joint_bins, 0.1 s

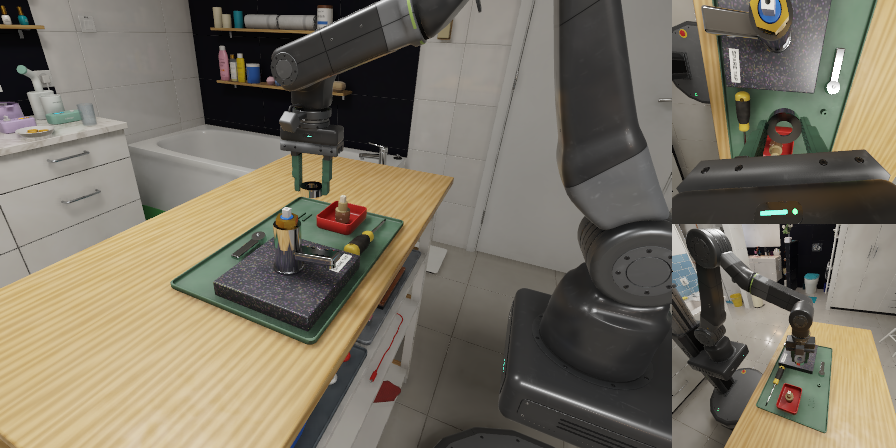R joints -5 34 78 0 67 85, 582 -24 142, 1 0 -100, 99 17 1, 47. Torso joints 424. Base. Camera 240 570 419, 38 -80 -47, -89 -45 3

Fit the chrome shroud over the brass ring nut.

119 124 126 129 134 103 85 128 128 128 128
